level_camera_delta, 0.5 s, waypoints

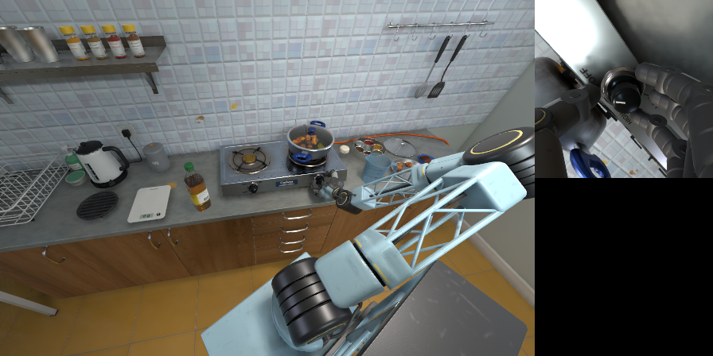R 286 786 765, -16 45 88, -54 70 -46, 57, tips 0 -39 175, 30 21 177, 0 41 178, -30 20 177. Base. Head -36 45. Camera 851, 0 71 71, 100 0 0

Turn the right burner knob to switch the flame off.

R506483469500500500519t500490501i500523501m500512500r500524501 B500500500
